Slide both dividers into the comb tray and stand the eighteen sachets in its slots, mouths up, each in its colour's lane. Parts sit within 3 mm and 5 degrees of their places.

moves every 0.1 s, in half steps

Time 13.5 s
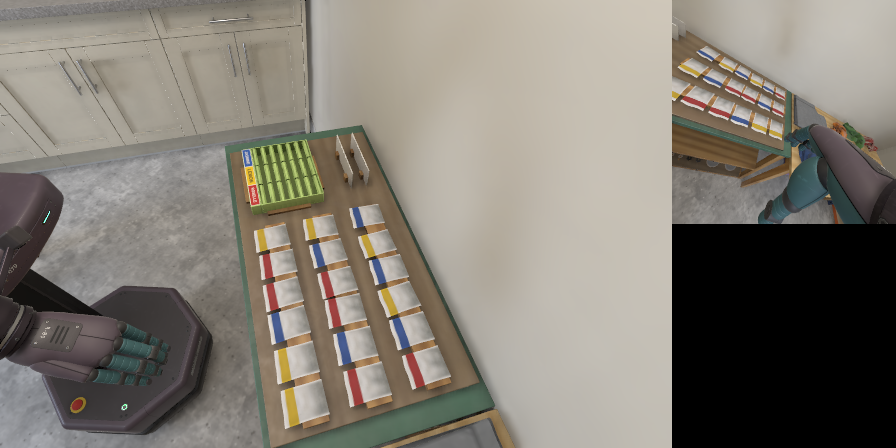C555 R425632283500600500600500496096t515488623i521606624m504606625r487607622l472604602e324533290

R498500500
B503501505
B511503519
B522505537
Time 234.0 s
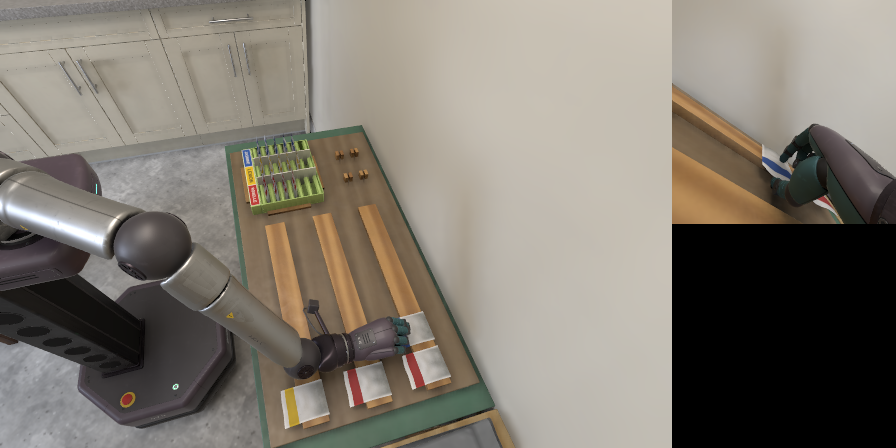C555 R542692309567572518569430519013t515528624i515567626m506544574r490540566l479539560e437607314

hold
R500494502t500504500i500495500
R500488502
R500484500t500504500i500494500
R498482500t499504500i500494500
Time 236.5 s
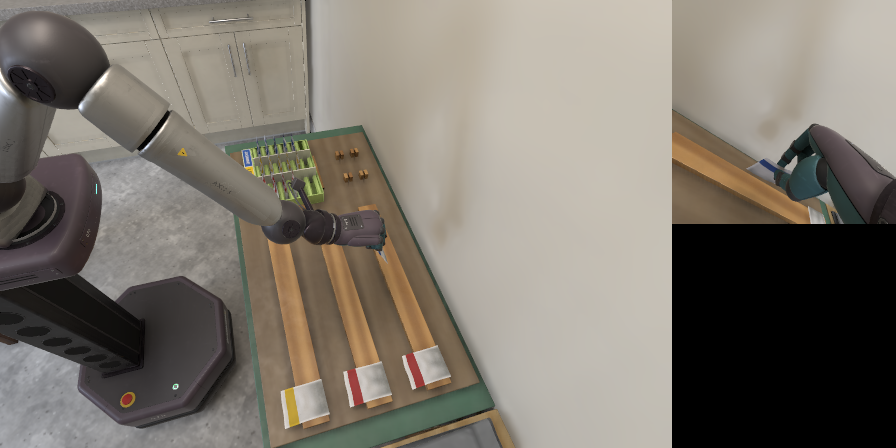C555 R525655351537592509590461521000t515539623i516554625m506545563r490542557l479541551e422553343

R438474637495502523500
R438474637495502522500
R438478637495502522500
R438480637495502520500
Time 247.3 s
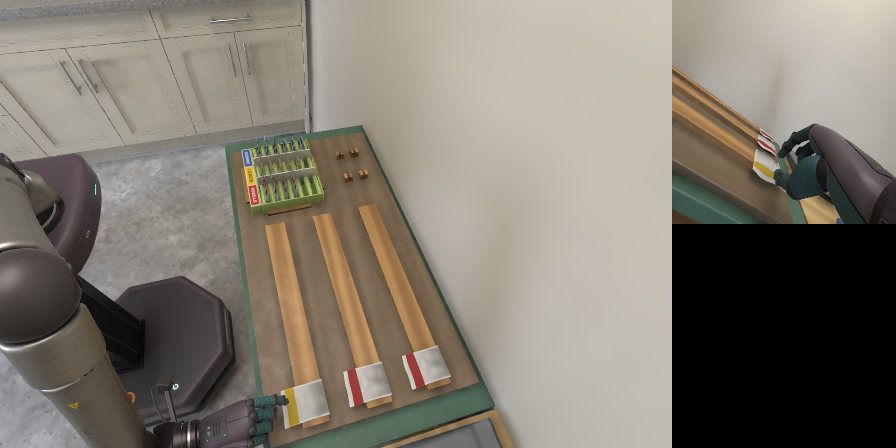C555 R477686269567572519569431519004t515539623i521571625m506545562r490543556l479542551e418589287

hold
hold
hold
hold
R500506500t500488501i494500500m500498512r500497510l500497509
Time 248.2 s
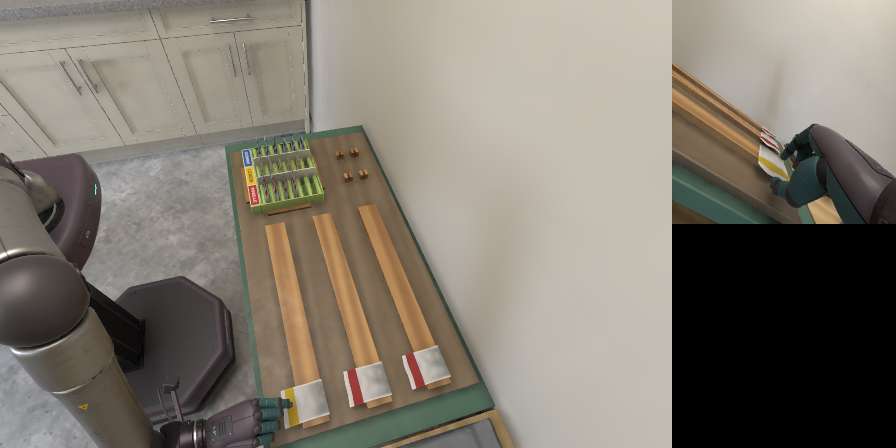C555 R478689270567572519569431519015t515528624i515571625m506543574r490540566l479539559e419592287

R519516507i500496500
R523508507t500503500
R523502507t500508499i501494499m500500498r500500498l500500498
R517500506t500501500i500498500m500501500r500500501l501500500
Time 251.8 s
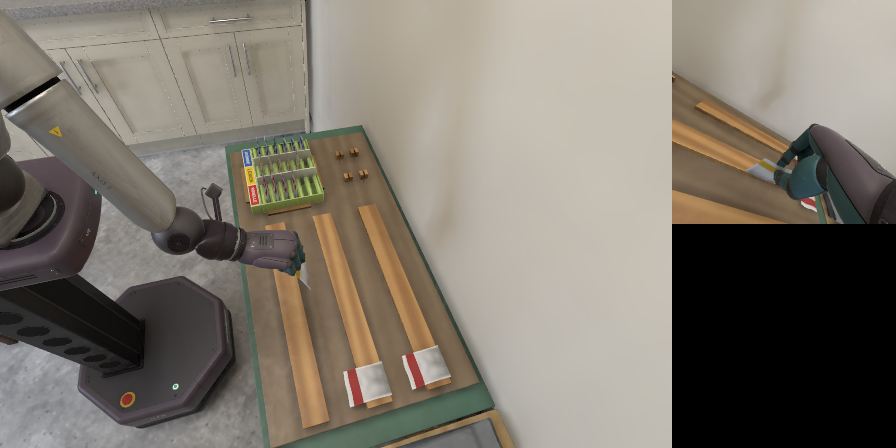C555 R484653335530595503595470510000t515538624i517553625m506545563r490543556l478542551e403536342

R500478645497502520500
R500480643497502518500
R502482644499502518500
R502484644499500518500
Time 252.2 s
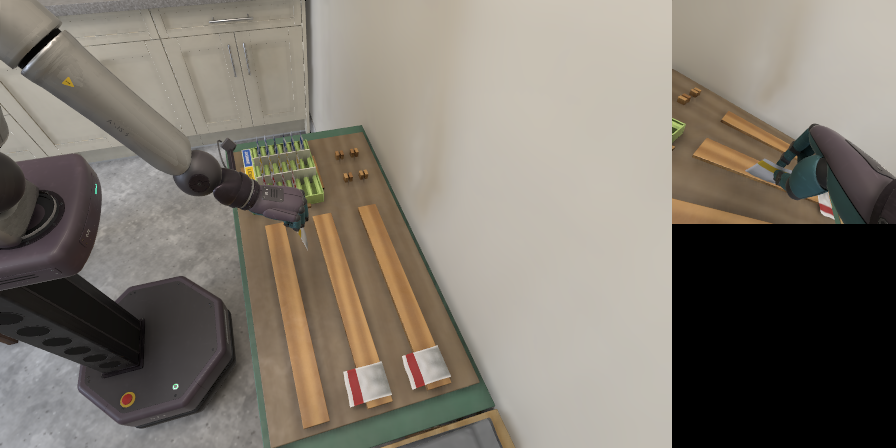C555 R484650358520598502598480509000t515538624i517553625m506545563r490543556l478542551e397533354

R502486646499500518500
R500488645498500516500
R500490645498498516500
R500492645498498514500
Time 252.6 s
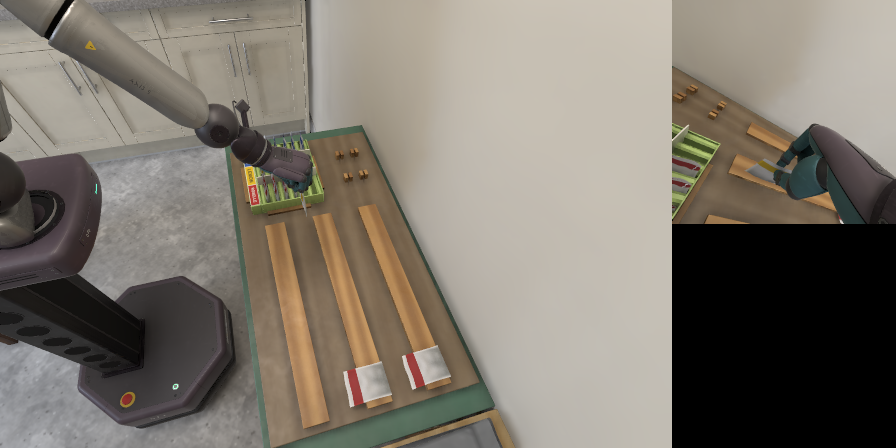C555 R484648381511599501599489510000t515538624i517553625m506545563r490543556l478542551e393534367

R502496644498496514500
R502498644498496512500
R500502641498494512500
R500504641499494510500
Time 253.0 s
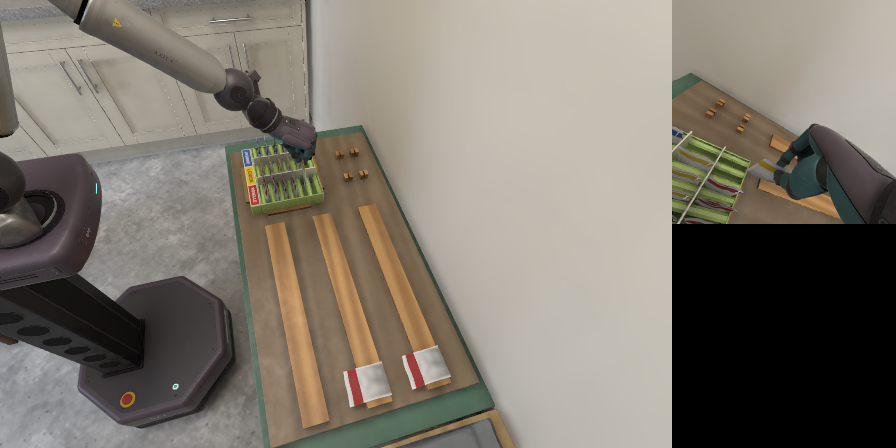C555 R485648404503600500599497512000t515538624i517553625m506545563r490543556l478542551e391538380

R500508639499494508500
R499510635501492506500e510540556
R498512625501490504500e513540550
R500512603e513536538
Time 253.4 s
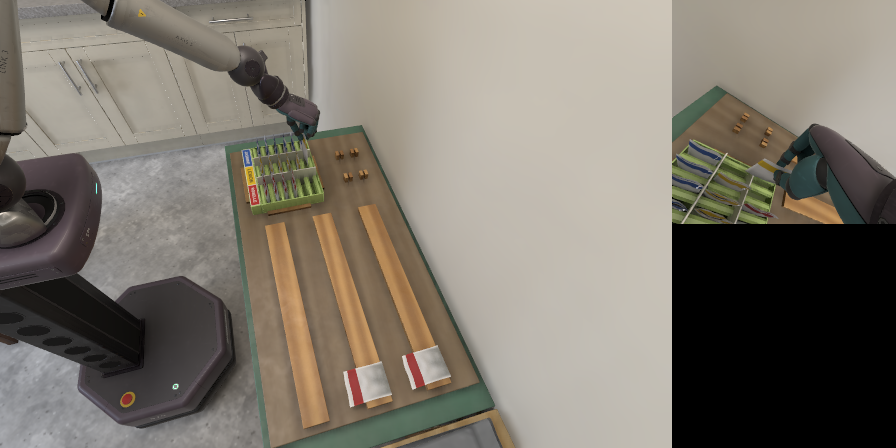C555 R485650426500600500599500516000t515538624i517553625m506545563r490543556l478542551e392545390

R499510579500492500500e509530534
R497508548
hold
hold
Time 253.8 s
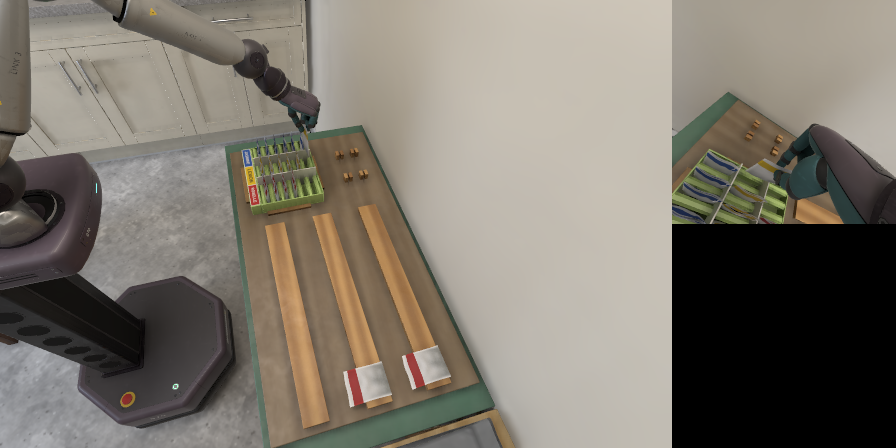C555 R484652434500600499598501519000t515538624i517553625m506545563r490543556l478542551e393548394

R500498500502500500500t502509497i501490496
hold
hold
hold
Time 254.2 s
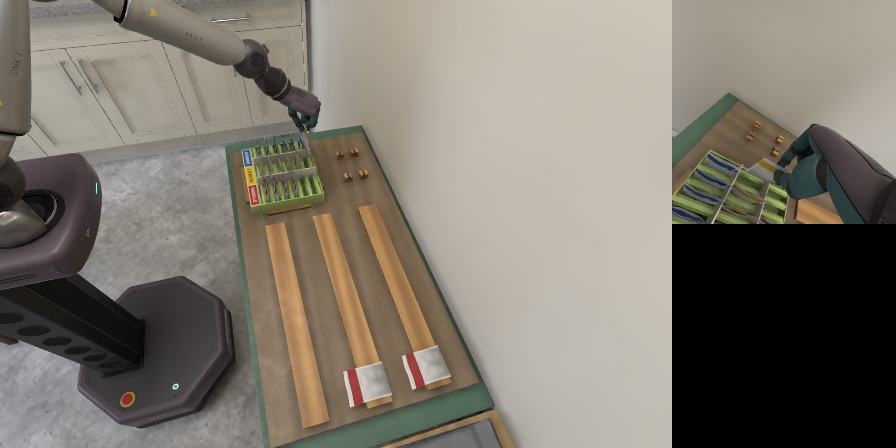C555 R485652434499600500598501519000t515538624i517553625m506545563r490543556l478542551e393548394

R499516494503506496500
R497538493503510494500
R497564493
R497580495
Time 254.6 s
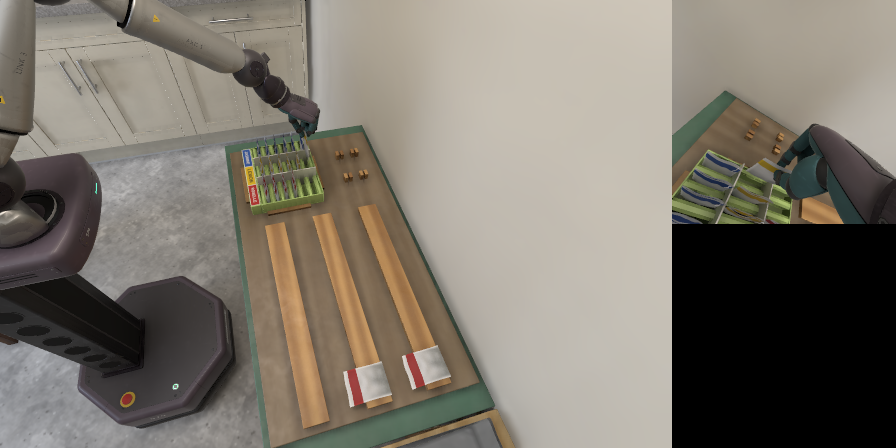C555 R485658434502600501599498515000t515538624i517553625m506545563r490543556l478542551e393551398

R499586496
R499584496
R498572498
R498560498
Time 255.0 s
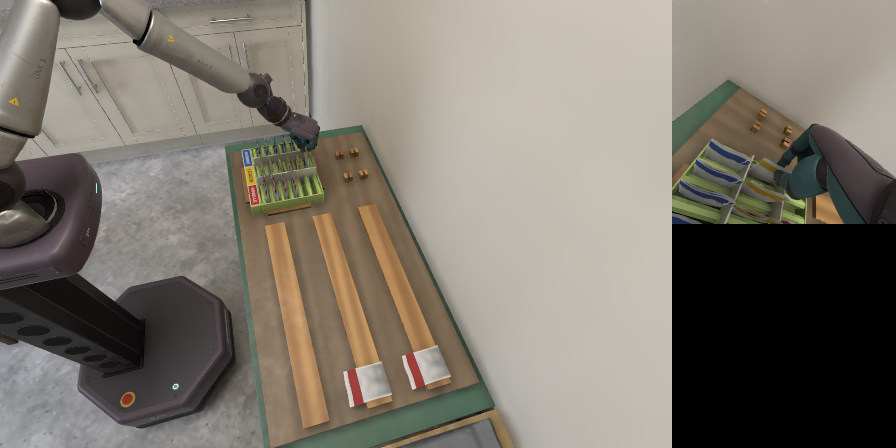C555 R485671434502600501599498515000t515538624i517553625m506545563r490543556l478542551e395559403

R498542498
R498528498
R498514498
hold
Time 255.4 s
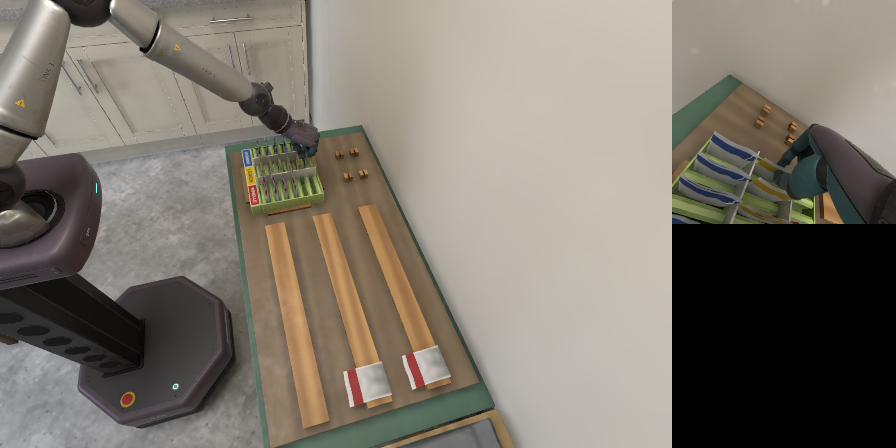C555 R485676434502600501599498515000t515538624i517553625m506545563r490543556l478542551e397563406

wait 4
R499498496
R499498494
hold
hold
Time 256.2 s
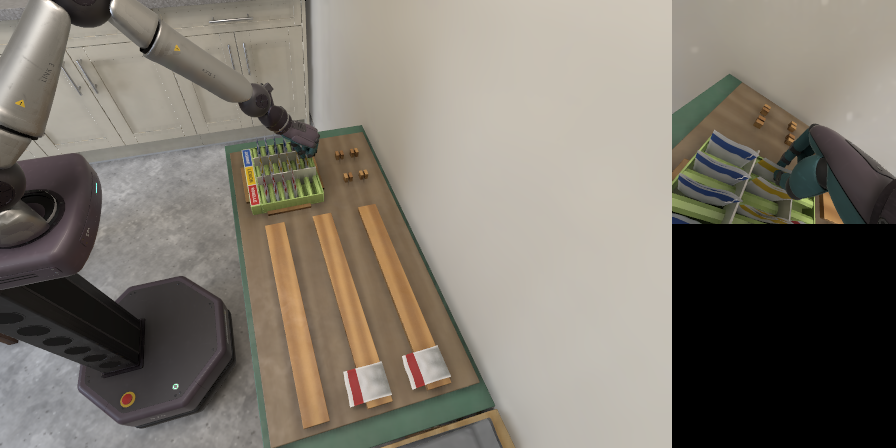C555 R485676433502600501599498515000t515538624i517553625m506545563r490543556l478542551e397563406

hold
Rt500499500i500502500l501500500
Rt499500500
Rt500501500i499502500
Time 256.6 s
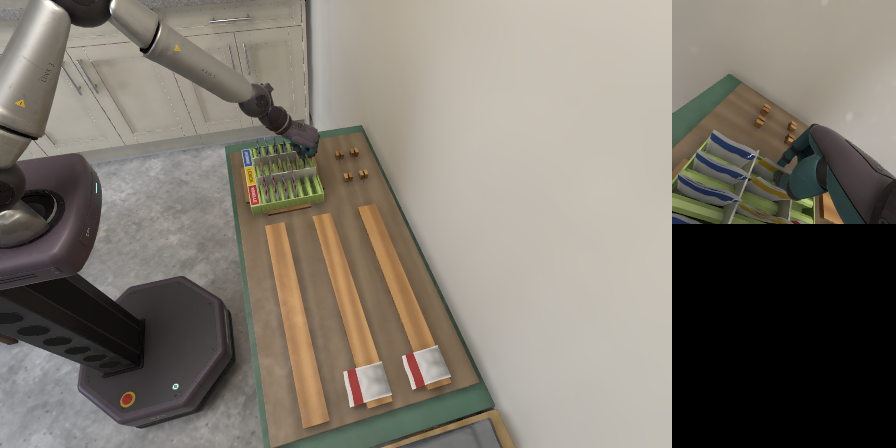C555 R485676433502600501599498515000t515537624i516555625m506545563r490543556l479542551e397563406

Rt500501500i499502500
Ri500502500
Ri500502500
Ri500502500
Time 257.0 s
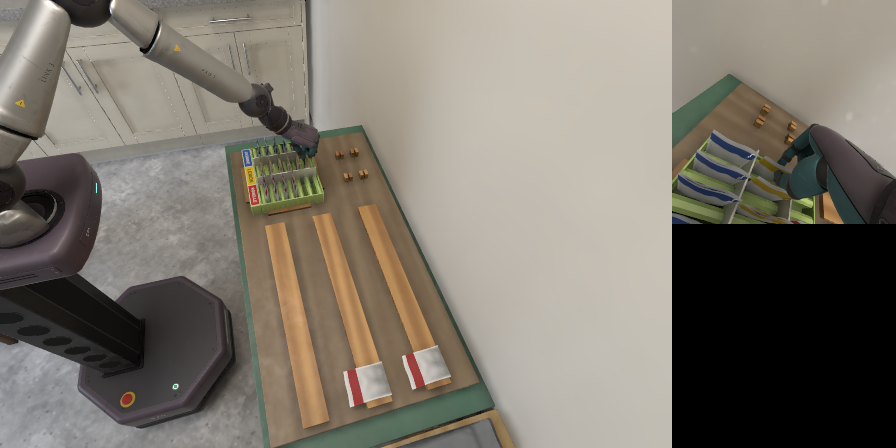C555 R485676433502600501599498515000t515538624i516557626m506545563r490543556l479542551e397563406

Ri499502500
Ri499502500
Ri501503500
hold
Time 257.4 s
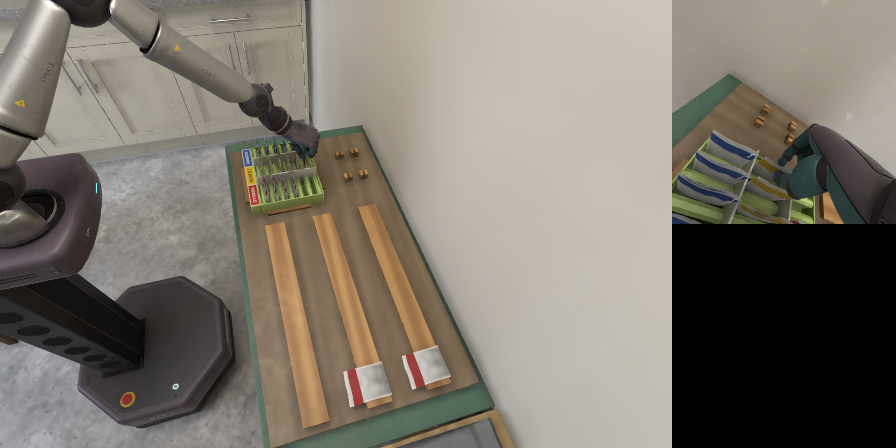C555 R485676433502600501599498515000t515538624i516560625m506545563r490543556l479542551e397563406

Ri501503500
Ri501503500
hold
Ri501502500
R498490498i501502500
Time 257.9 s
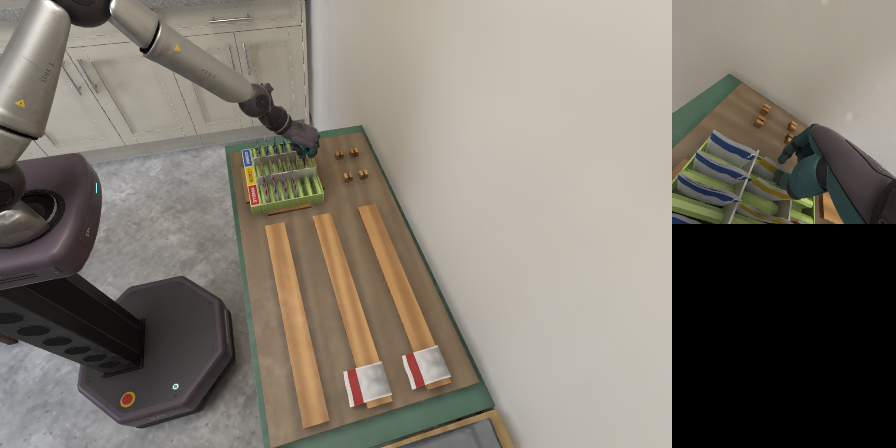C555 R485676433502600501599498515001t515538624i518564625m506545563r490543556l479542551e397563406

R498476498i501502500
R499452496i501502500
R499426490i501502500
R502414470i501502500
